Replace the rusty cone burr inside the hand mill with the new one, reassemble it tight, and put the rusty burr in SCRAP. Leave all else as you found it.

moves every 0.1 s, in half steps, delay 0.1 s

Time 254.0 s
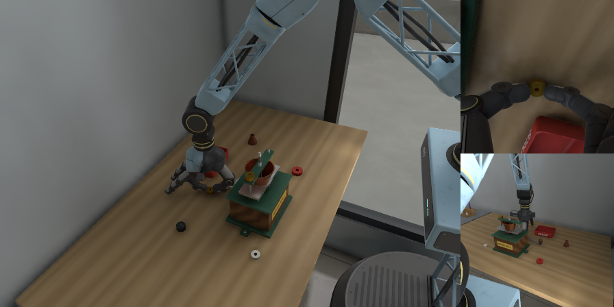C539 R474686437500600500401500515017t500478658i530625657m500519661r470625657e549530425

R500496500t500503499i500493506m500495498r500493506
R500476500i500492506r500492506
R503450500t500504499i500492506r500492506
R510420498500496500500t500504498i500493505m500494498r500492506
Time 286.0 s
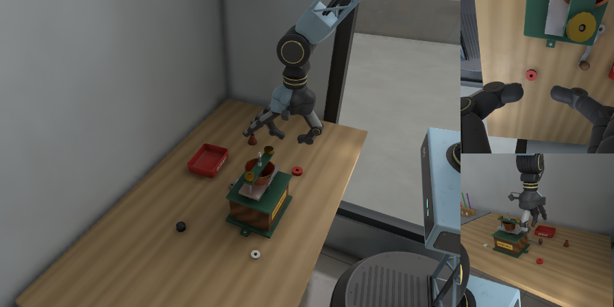C539 R538649448500600500406500534037t500469658i530625657m500529660r470624657e604491415

R536592546500468500500
R527602535500476500500
R519600524501484501500
R510584510
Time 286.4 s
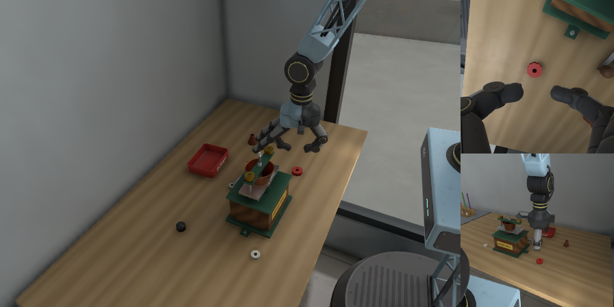C539 R544669455500600499401500516037t500469658i530625657m500529660r470624657e592498427

R504560504
R501530501
hold
hold
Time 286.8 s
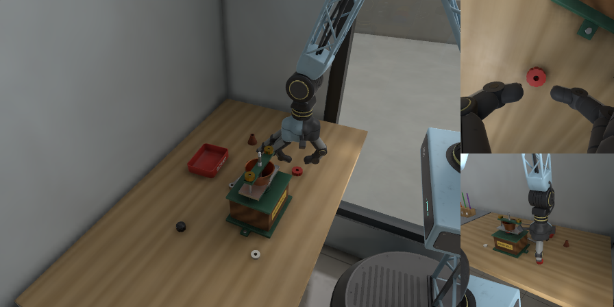C539 R545677456500600500401500516037t500469658i530625657m500529660r470624657e586502431

hold
R499502499501498499500
R500514500
R500528500500500500500
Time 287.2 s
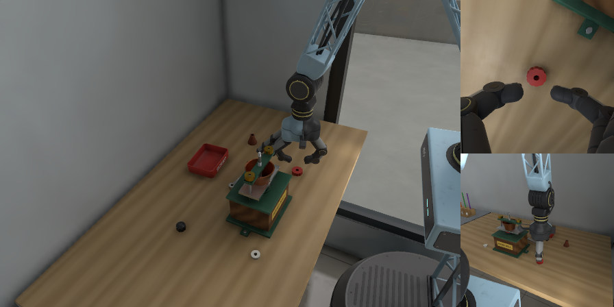C539 R545678456500600500401500515037t500469658i530625657m500529660r470624657e584503431

R501536501
R501534499
R500528497
R500524500
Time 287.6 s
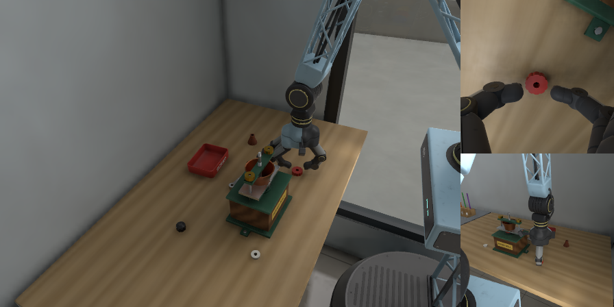C539 R545685455500600500401500515037t500469658i530625657m500529660r470624657e579507435

R500514503
hold
hold
R501500499
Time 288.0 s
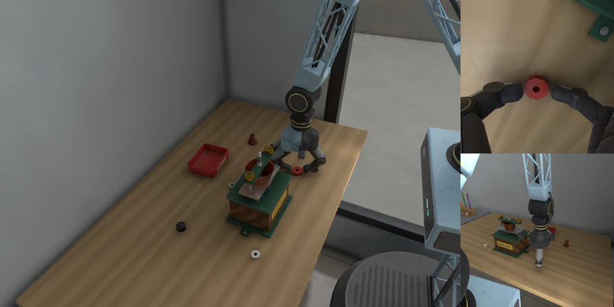C539 R545686456500600500401500515037t500469658i530625657m500529660r470624657e578508436

hold
Rt500504500m500496500
Rt500505500m500495500
Rt500505500m500495500
Rt500504500m500495500
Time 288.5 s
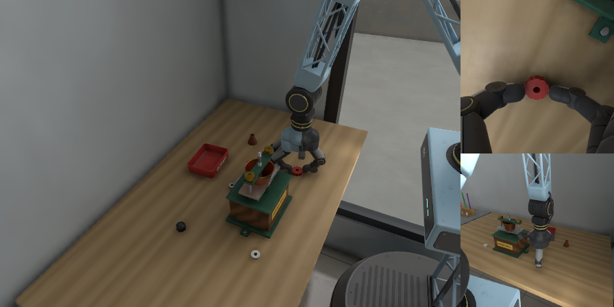C539 R545686456500600500401500515029t500473658i530625657m500525661r470624657e578508436

Rt500499499m500499499
Rt500500499i500497502m500495498r500498502
Rt500501498i500494505m500494497r500493506
Rt500503498i500493506
R500486500i500493506r500492506
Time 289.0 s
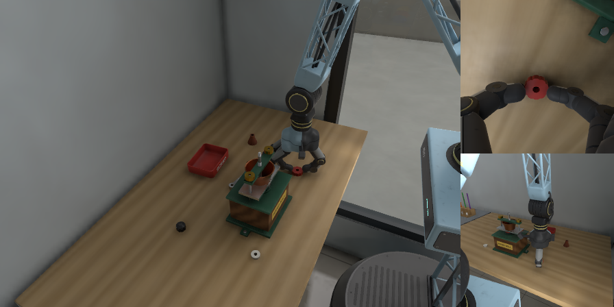C539 R545686456500600500401500515028t500472658i530620661m500523660r470619662e578508436

R500460500t500504498i500492506m500494498r500492506
R497428497500498500500t500505498i500492506r500492506
R493404493500496500500i500492505m500493497r500492505
R486392486500492500500t500506498i500492505m500492497r500492505
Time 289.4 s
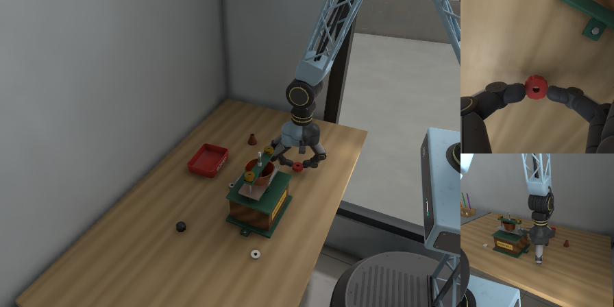C539 R545677455500600500401500514028t500472658i530612667m500523660r470611668e588501430

R480388478500488500500i500492505r500492505
R473390468500484500500i500492505r500492505
R466396461499480499500i500493504
R458402451500476497500
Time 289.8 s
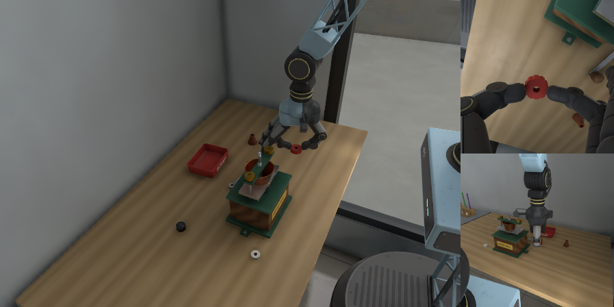C539 R540655450499600500400499506028t500472658i530602673m500523660r470602674e604492418

R450410445499470499500
R446418438499466499500i500497501
R440426433499464499500
R437436427500464500500
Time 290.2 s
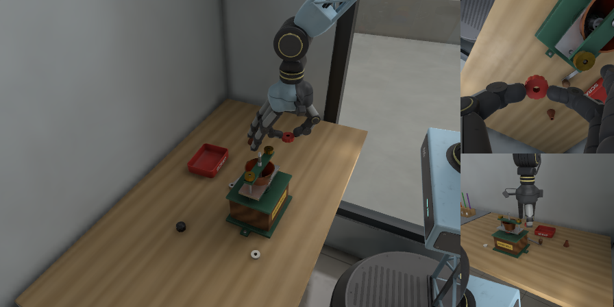C539 R530637439500600500401500484028t500472658i530598675m500523660r470600675e611489412

R434442424500462500500i500497501
R435454423500462500500
R436470426497462500500
R447498440497468500500
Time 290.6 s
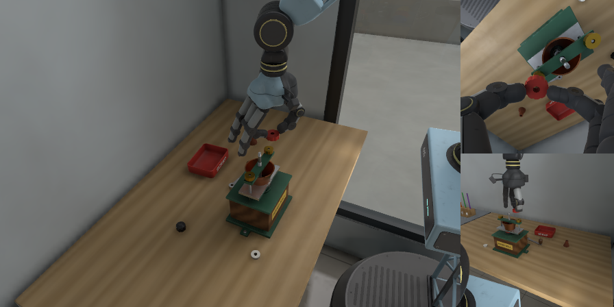C539 R517626424500600501409501459028t500472658i530595676m500523660r470600675e609489409

R467528465499480501500
R489538486
R499524496
R500506500500500500500
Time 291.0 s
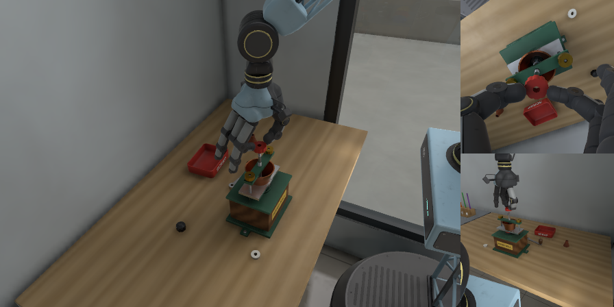C539 R512631417500600500415500448028t500472658i530594676m500523660r470599675e603491410

hold
hold
hold
R501500501
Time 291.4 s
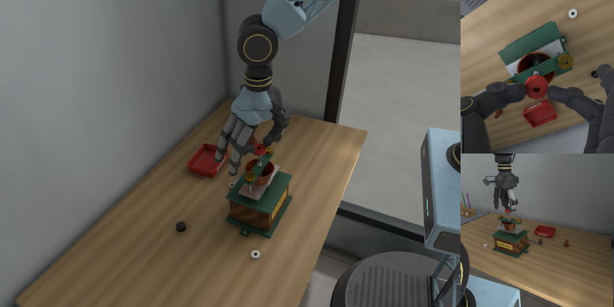C539 R511631417500600500415501448028t500472658i530594676m500523660r470599675e603491410

R501504501
R500508500
R500510500
R500512500
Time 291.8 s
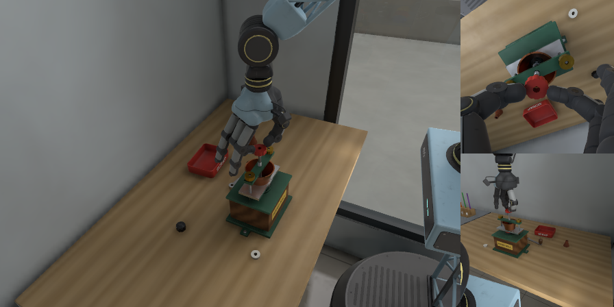C539 R511632417500600500415500448028t500472658i530594676m500523660r470599675e602491410

R501512501
R501512501
R500512500
R500512500
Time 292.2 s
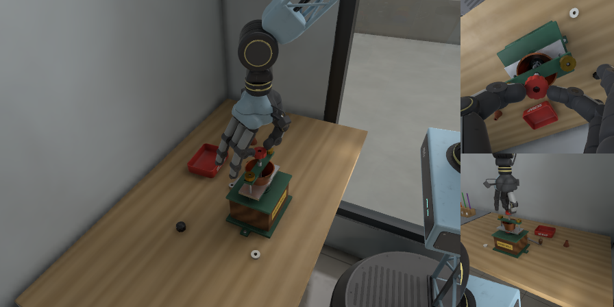C539 R512634417500600500415500448028t500472658i530594676m500523660r470599675e600492411

R500512500
R500512500
R500512500
R500512500
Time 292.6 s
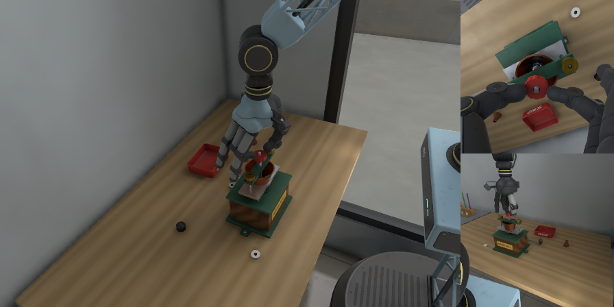C539 R512637417500600500415501448028t500472658i530594676m500523660r470599675e599493411

R500512500
R500512500
R500512500
R500512500
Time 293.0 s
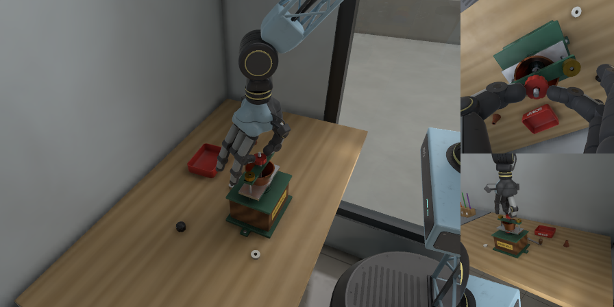C539 R511639417500600500415500448028t500472658i530594676m500523660r470599675e597493411

R500512500
R500512500
hold
R500500500
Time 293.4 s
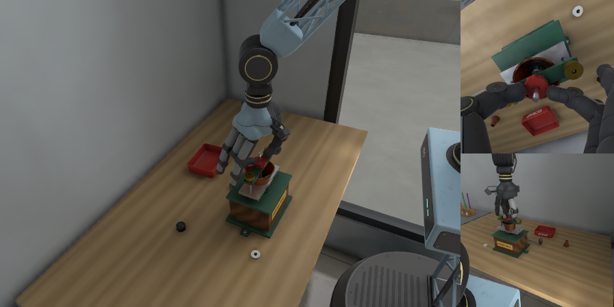C539 R511641417500600500415500448027t500472658i530594676m500523660r470599675e596494412

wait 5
R500500500500506500500
R500500500500536500500t500507497m500490496
R501500501499570501500m500489495
R503500500499592501500t500508496
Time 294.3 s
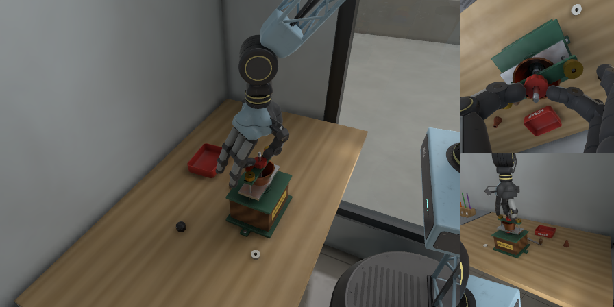C539 R511641417500600500408500462027t500472658i530594676m500523660r470599675e596494410

R503500500500596500500
R501500499500594500500
R500500500500594500500
R501500501500568500500
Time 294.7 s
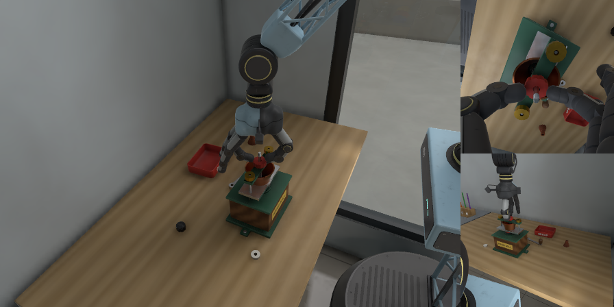C539 R512641417500600500404500527027t500473658i530594676m500523660r470599675e596493406

R501500501500532500500
hold
R500500500500500500500
hold
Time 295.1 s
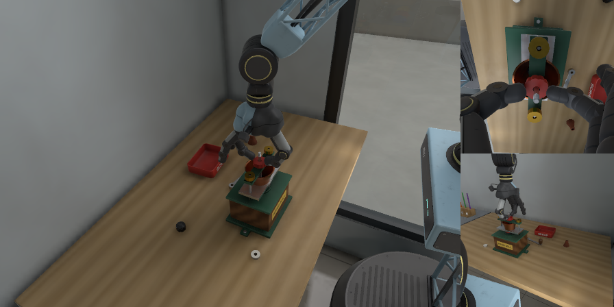C539 R512641417500600500412500548027t500473658i530594676m500523660r470599675e596493406

hold
Rt500505498m500492497
Rt500501499m500498499
Rt500499500m500501500
hold
Rt500498500m500502500
Rt500497500i500509496m500504500r500507496
R500500500499500499500t500494500i500517491m500507500r500514491
Rt500492500i500517491m500509500r500519487
R501500501499500496500t500490505i500516489m500511504r500517488
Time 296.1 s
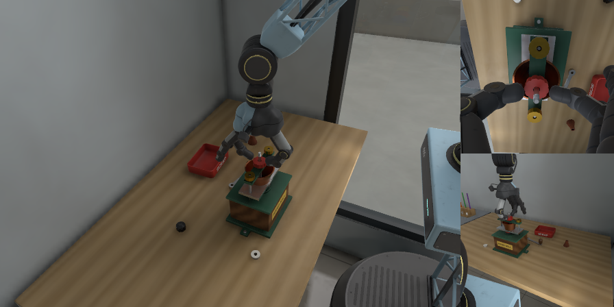C539 R512641417500600499412501548039t500468658i530609669m500530660r470611667e595493406

R501498501499500496500t500488511i500514490m500511509r500512491
R500498500499500496500t500488515i500511491m500512514r500507494
Rt500488513i500507494m500511513
R500500500497500497500t500489508m500510508
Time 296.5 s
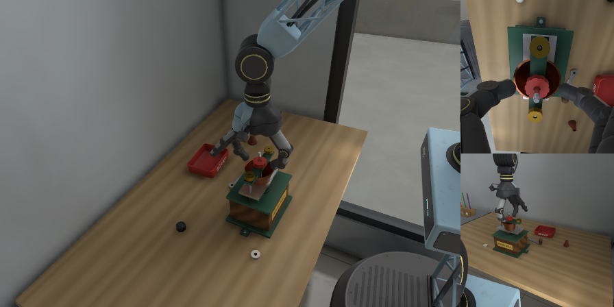C539 R512641417503600498412503548069t500453672i530623659m500545674r470622659e594494406

R499500501497500497500t500489504i500502498m500510504r500503497
R499500501499500496500t500489501m500510501
Rt500489500m500511501r500504496
R500500500499500496500m500508500
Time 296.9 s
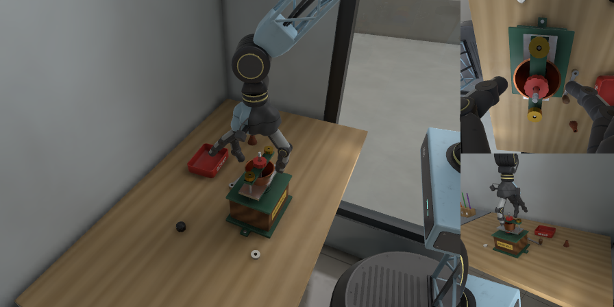C539 R512641417505600497412506547095t500439677i530624657m500558678r470622660e593494407

Rr500504496
R499500501497500497500
R500498500497500497500
R500498500499500496500
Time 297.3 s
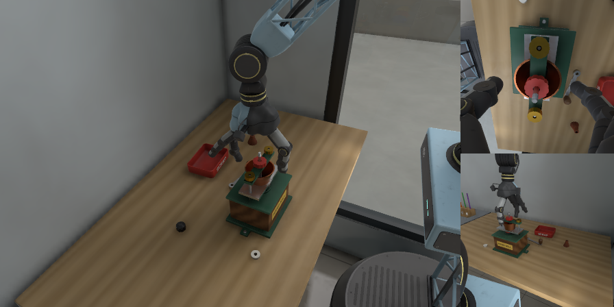C539 R512641417507600496412509547103t500435676i530624657m500562678r470622660e592495407

R500500500499500496500
R500500500
R501500501497500497500
R500498500499500496500
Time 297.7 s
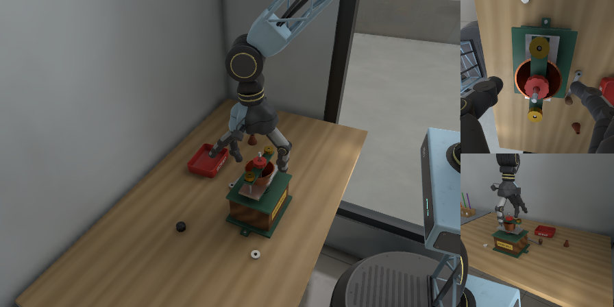C539 R512641418510599495413511547104t500435676i530624657m500562678r470622660e591496408

hold
R499500499500500497500
R500500503497500497500
R487500513
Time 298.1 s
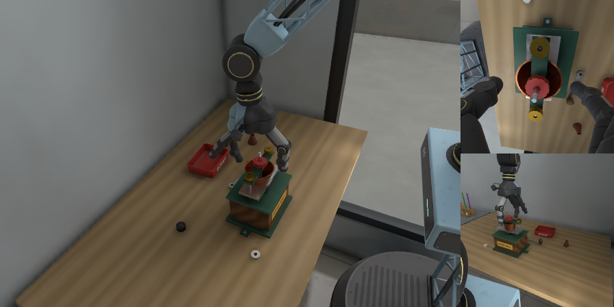C539 R512641417512599494413514547104t500435676i530624657m500562678r470622660e589496408

R478500523
R469500529
R466500526
R465500505
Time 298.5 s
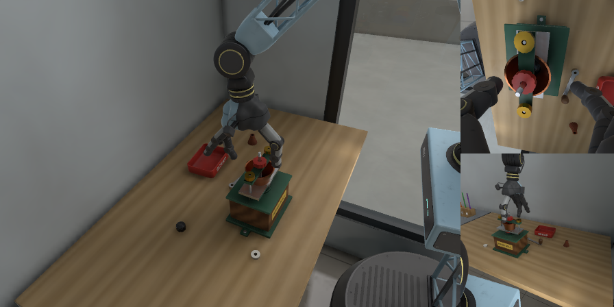C539 R506641422512599493413514547104t500435676i530624657m500562678r470622660e585499410

R462500482
R457500472
R455500481t500502500
R453502502t500504500
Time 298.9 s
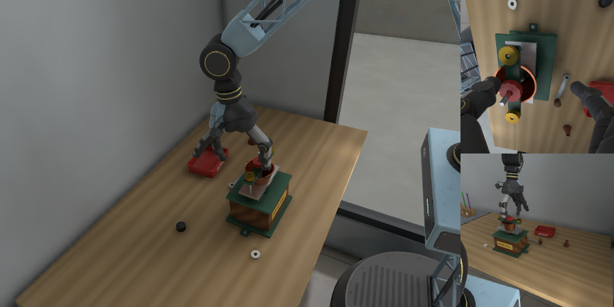C539 R498641419513599493413515547107t500432676i530624657m500562678r470622660e580501409

R456502519
R468502536t500505500
R484502548t500505500
R505502552t500505500
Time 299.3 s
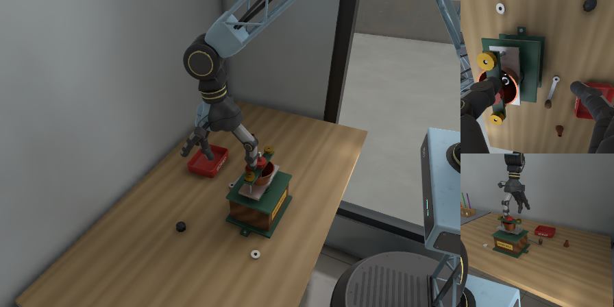C539 R491641424513599493414515548101t500438675i530624657m500562678r470622660e575505411

R525502552
R539504538
R546500522t500497501
R550502507t500494501
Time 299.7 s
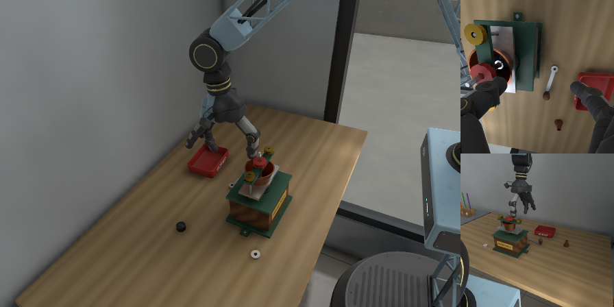C539 R496641431512599493413514548095t500444676i530624657m500562678r470622660e578503414

R551502488t500491500
R539500468t500491500
R525500454t500490499
R504500448t500491499
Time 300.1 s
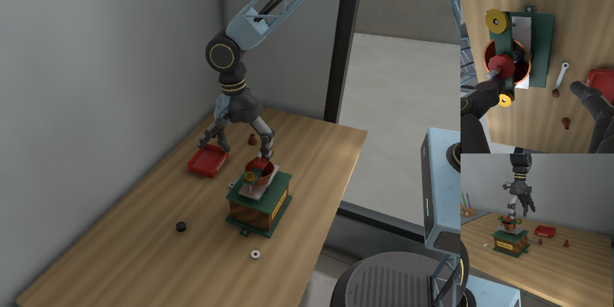C539 R504641427512599493413514547104t500435676i530624657m500562678r470622660e583500412

R487502451
R473502462t500498500
R464500474t500501500
R459500491t500503500
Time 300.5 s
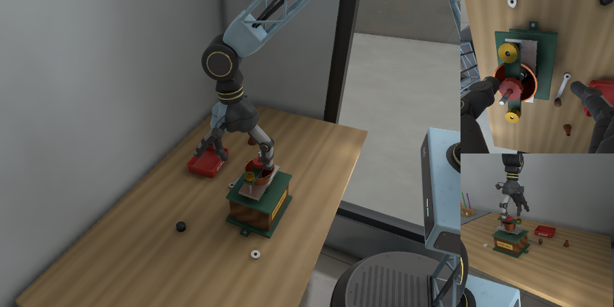C539 R499641419512599493413514547108t500430675i530624657m500562678r470622660e580501410

R455500506t500504500
R461502526t500505500
R472502540t500506501
R492502548t500507501
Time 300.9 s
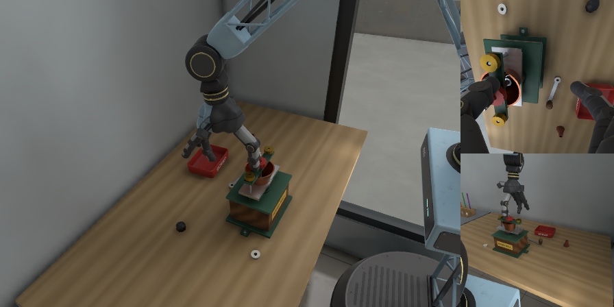C539 R491641422513599493413515548107t500432675i530624657m500562678r470622660e575504411

R512502554t500506501
R533504552
R543504536
R548502516t500496500
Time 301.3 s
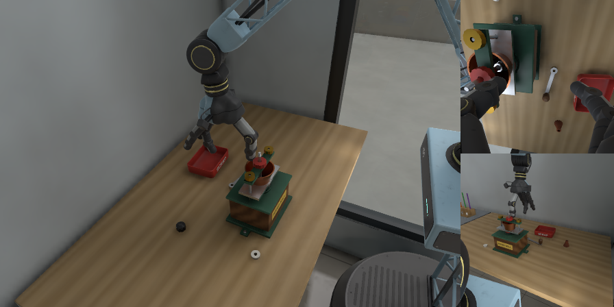C539 R495641431512599493414514548096t500443676i530624657m500562678r470622660e577504414

R550502501t500493500
R546500481t500490500
R536500463t500490499
R519500452t500490499
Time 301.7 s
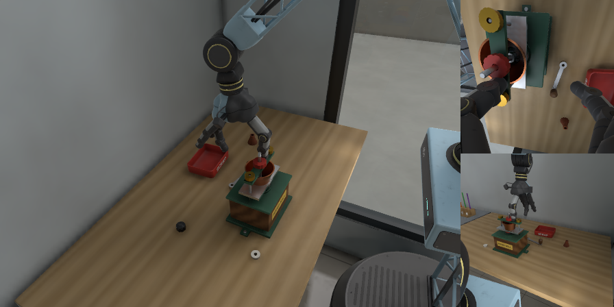C539 R504642429512599493413514547101t500438676i530624657m500562678r470622660e582500413

R499500449t500493499
R494502466t500496499
Rt500499500
hold
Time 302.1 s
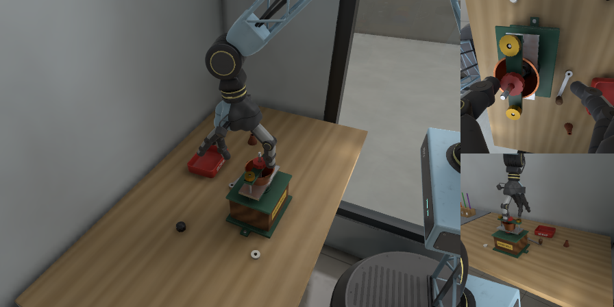C539 R503642422512599493413514547108t500431675i530624657m500562678r470622660e583500410

Rt500503500
Rt500504500
R494498494
R480498483t500503500
R464498479t500503501
